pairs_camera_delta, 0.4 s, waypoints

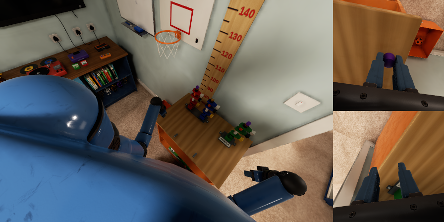R 473 354 629, 2 38 93, -99 -9 5, 36. L -31 32 937, 16 40 90, -65 -64 40, 21. Base. Camera 1593, 0 -53 -85

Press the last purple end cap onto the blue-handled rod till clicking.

R: position x=+0 y=+0 z=+0 | L: position x=+124 y=-70 z=-83 rotation rx=-0.4 ry=-0.1 rz=+0.7 grip=-21 | base forward=+0 left=+0 turn_left=+0.0
